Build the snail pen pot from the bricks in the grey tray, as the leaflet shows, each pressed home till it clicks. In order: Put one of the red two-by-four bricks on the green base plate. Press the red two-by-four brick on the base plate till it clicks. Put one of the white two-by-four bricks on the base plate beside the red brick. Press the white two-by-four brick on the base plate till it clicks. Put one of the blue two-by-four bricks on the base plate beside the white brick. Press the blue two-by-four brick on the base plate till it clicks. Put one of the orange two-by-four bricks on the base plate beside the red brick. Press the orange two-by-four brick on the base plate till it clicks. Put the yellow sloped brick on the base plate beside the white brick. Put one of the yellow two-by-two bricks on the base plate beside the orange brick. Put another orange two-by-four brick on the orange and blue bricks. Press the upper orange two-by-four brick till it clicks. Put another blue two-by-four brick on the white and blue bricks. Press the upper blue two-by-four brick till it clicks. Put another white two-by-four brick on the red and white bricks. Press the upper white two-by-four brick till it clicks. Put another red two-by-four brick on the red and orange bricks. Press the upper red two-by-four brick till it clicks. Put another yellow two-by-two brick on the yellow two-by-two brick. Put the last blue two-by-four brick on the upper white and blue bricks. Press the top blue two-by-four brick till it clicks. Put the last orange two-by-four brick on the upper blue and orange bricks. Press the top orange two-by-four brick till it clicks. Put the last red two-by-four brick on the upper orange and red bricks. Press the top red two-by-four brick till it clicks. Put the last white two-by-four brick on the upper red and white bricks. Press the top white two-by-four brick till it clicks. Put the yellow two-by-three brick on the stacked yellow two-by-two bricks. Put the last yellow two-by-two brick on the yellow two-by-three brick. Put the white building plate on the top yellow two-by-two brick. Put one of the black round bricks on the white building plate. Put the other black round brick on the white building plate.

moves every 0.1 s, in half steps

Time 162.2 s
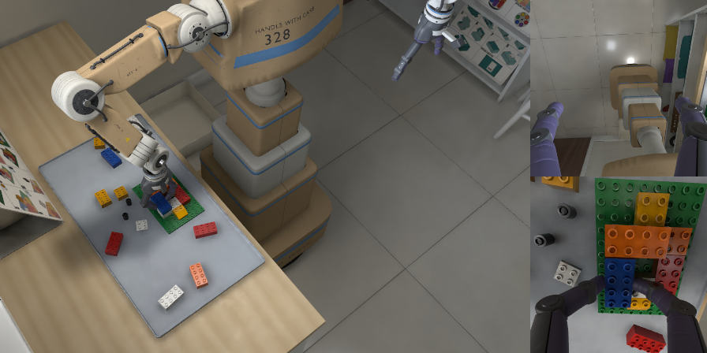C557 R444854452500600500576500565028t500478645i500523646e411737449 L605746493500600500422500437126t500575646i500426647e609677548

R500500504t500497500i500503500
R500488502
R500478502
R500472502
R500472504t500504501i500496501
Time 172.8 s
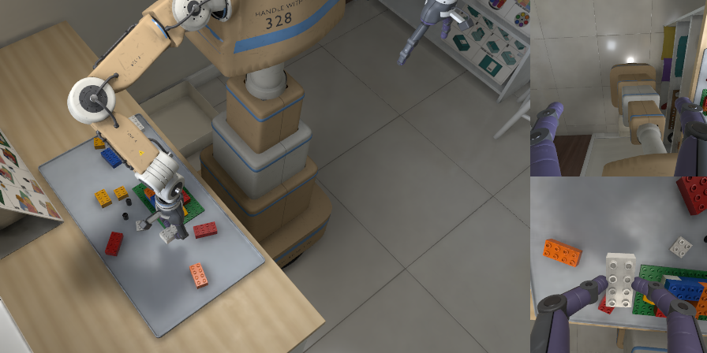C557 R456838425499600499431500573025t500481645i500522646e420732443 L605732494500600500422500437126t500575646i500426647e609663548

R499522630502508498500
R500522628502506498500
R500522620500506500500
R501520590500504500500
R501518556
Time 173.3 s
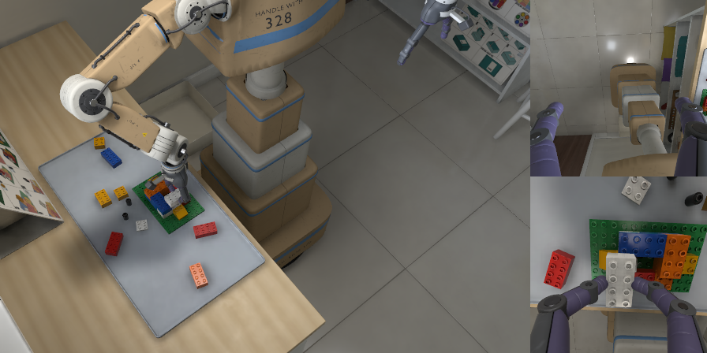C557 R456845454499600499436500576025t500481645i500522646e417735446 L605732494500600500422500437126t500575646i500426647e609663548

R499510528
hold
hold
hold
R502498502
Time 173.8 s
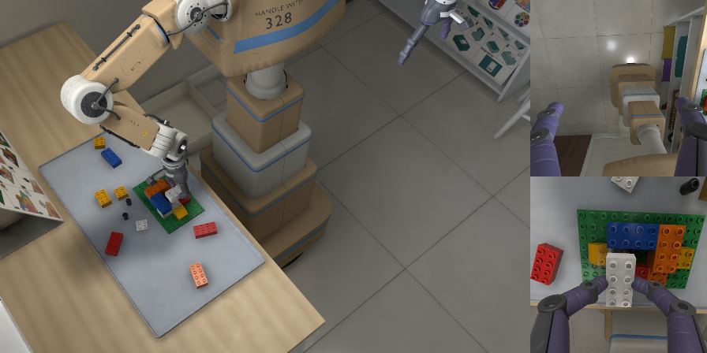C557 R456846458500600500436500576025t500481645i500522646e417736447 L605732493500600500422500437126t500575646i500426647e609663548

R502500502
R502514500
R500528498
R500528498
R496520500
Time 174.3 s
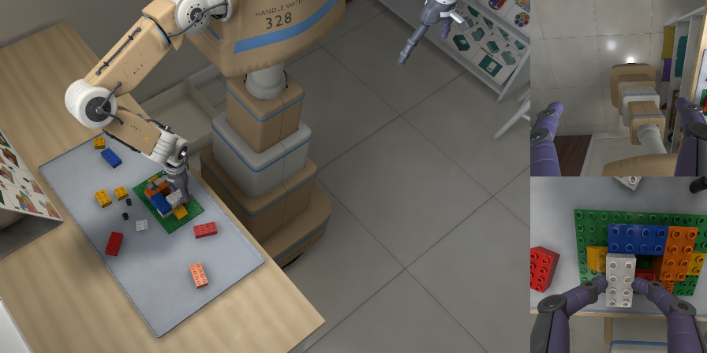C557 R456851457500600500435500576025t500481645i500522646e418739447 L605732493500600500422500437126t500575646i500426647e609663548

R498516502
R498514502
R500510502
R500512502t500522490i500466484
R500510502t500508498i500487497
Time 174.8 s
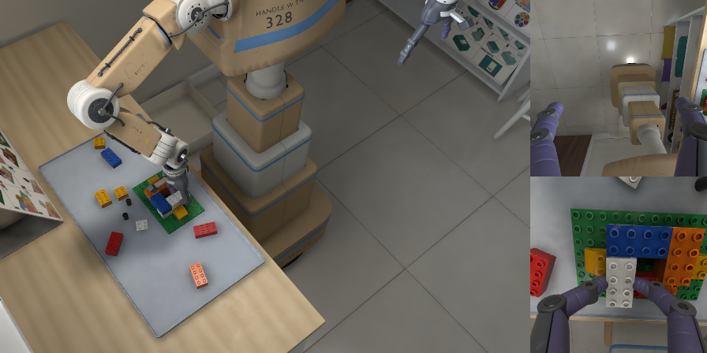C557 R456854457500600500435500576025t500481645i500522646e419741447 L605732494500600500422500437126t500575646i500426647e609663548

R500504502t500499500i500501500
Rt500497500i500502500 L500498502
R500500502i500502500
R500490502
R500478502t500499500
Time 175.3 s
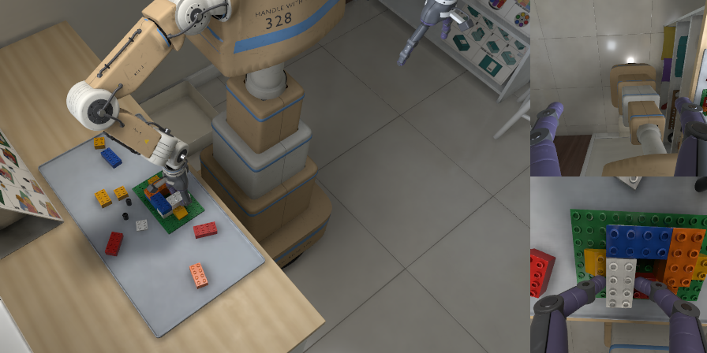C557 R456854457500600500435500576031t500477645i500525646e419741447 L605732493500600500422500437126t500575646i500426647e609664548

R500472502
R502470502t500503501i500496501
R500476504t500509501i500490501
R500482504t500509501i500489501
Rt500504499i500492498
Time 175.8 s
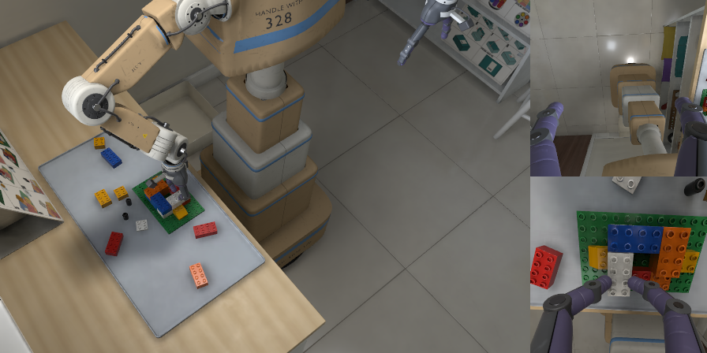C557 R456848457500600500435500576015t500485646i500517647e417737447 L605732493500600500422500437126t500575646i500426647e609663548

R500498504t500517493i500474488
Rt500504499i500493498
R500502504t500512496i500483493
R500506502t500494503i500508504
R500514502i500507504
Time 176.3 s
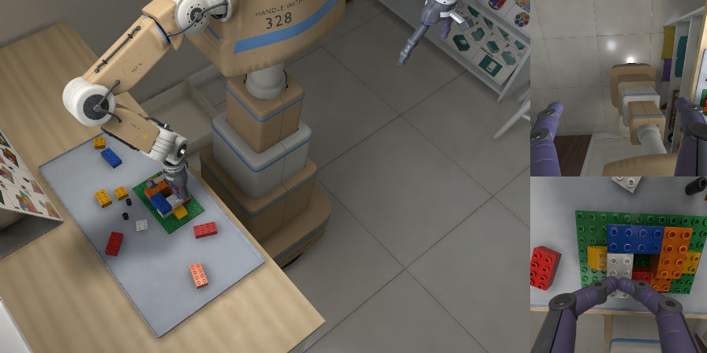C557 R456849457500600500435500576000t500492644i500505643e417738447 L605732493500600500422500437126t500575646i500426647e609663548

R500520504t500495502
R500522502e512516497
R498520504i500508504e510514497
R498516506t500494502i500514505e508512496
R498504506t500492503i500516505
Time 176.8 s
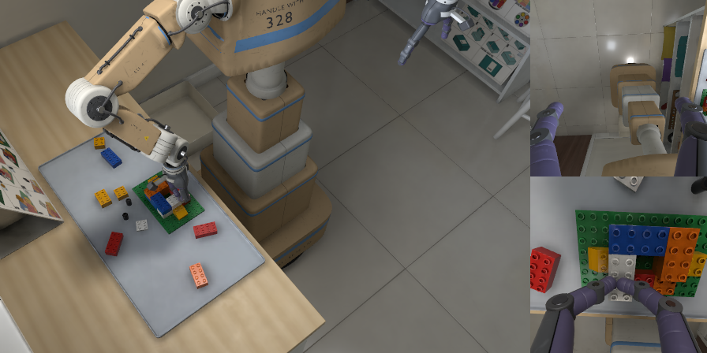C557 R456851457500600499435501576000t500489644i500505643e418739447 L605733494500600500422500437126t500575646i500426647e609664548

R498490506t500487503i500522505
R498482506t500476502i500535504
R498480508t500487500i500536503
R500484504t500495499i500517500
R502492502i500497499
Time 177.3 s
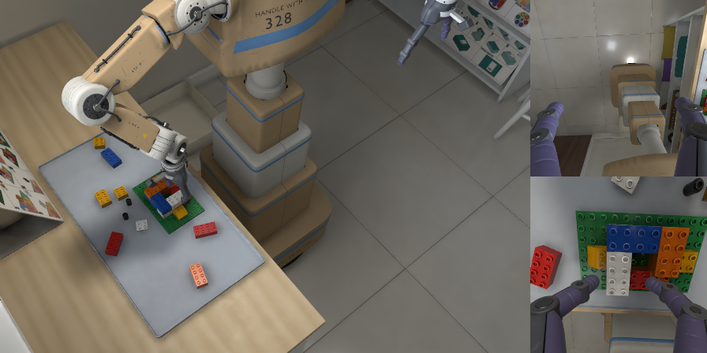C557 R455848457500600500435500576053t500470646i500539647e418737447 L605732494500600500422500437126t500575646i500426647e609664548

Ri500489500
Ri500490500
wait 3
R500498502
hold
hold
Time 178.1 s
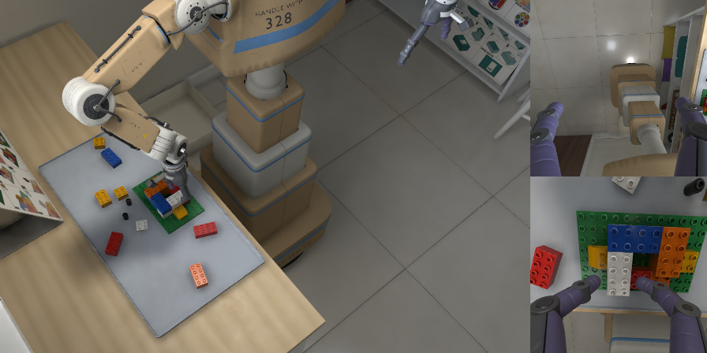C557 R456848457500600500435500576041t500471646i500528647e418737446 L605732493500600500422500437126t500575646i500426647e609664548

hold
R512490491500504500500
R527486475500510500500
R552492455500524500500
R571504438500536500500
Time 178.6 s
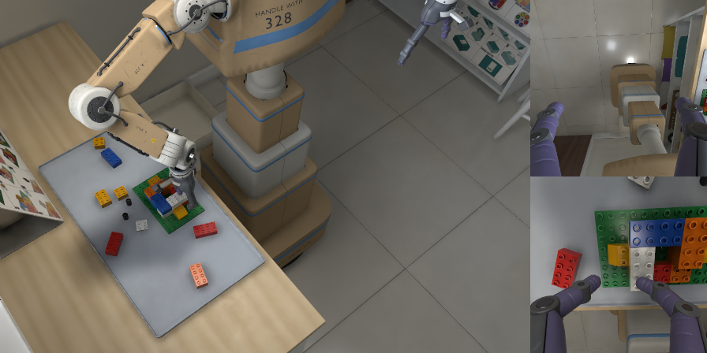C557 R463847450500600500445500583041t500471646i500528647e421739444 L605732493500600500422500437126t500575646i500426647e609664548

R580518430500544500500
R578528430500546500500
R559528449498532502500
R538522468498518502500
R521512485498508500500
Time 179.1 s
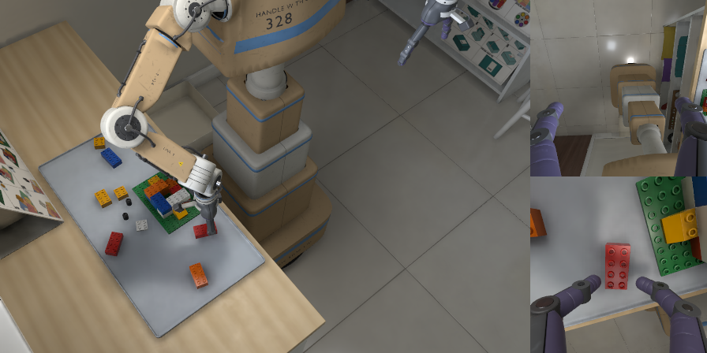C557 R479854436500600500471500596041t500471646i500528647e435749440 L605732493500600500422500437126t500575646i500426647e609664548

hold
hold
hold
R498514504
R498530504
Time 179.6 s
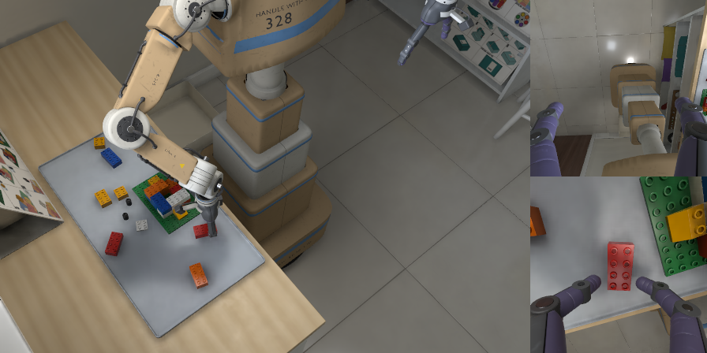C557 R479857436500600500471500596041t500471646i500528647e436751440 L605732493500600500422500437126t500575646i500426647e609664548

R500528504
R500514502t500505500i500494500
hold
Ri500494500
R502496502t500505500i500494500
